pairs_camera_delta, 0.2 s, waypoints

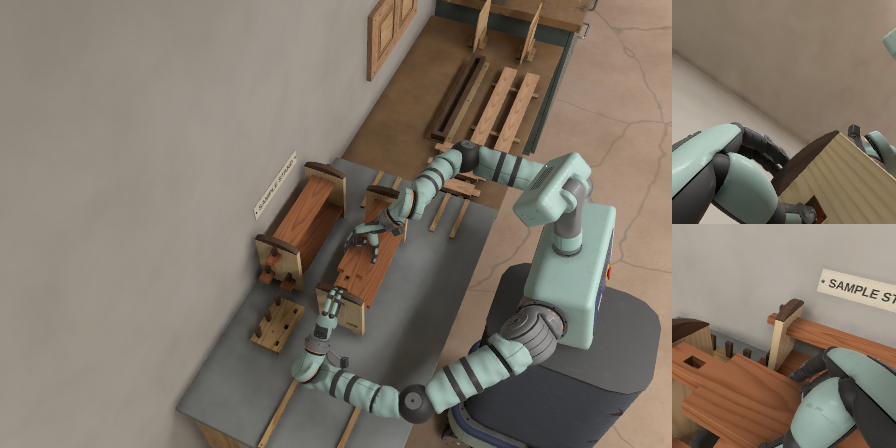R 63 84 1641, -20 91 36, -92 -30 26, 45, tips 11 0 105, 11 78 106, 5 38 53. L 7 186 1552, 39 -79 48, 6 54 84, 37, tips 13 -14 104, 18 -64 105, 3 -64 105. Base. Camera 2363, -3 -60 -80

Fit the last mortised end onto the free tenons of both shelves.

R: position x=+0 y=+3 z=+2 rotation rx=+1.0 ry=+0.4 rz=-0.4 grip=-15 thumb thumb_x=+4 thumb_y=+39 thumb_z=-6 index index_x=+4 index_y=-38 index_z=-6 middle middle_x=+0 middle_y=+0 middle_z=+1 | L: position x=+1 y=-1 z=-1 rotation rx=+0.3 ry=+0.0 rz=-0.1 grip=-15 thumb thumb_x=+4 thumb_y=-37 thumb_z=-14 index index_x=-1 index_y=+24 index_z=-7 middle middle_x=+0 middle_y=+12 middle_z=-4 | base forward=+0 left=+0 turn_left=+0.0
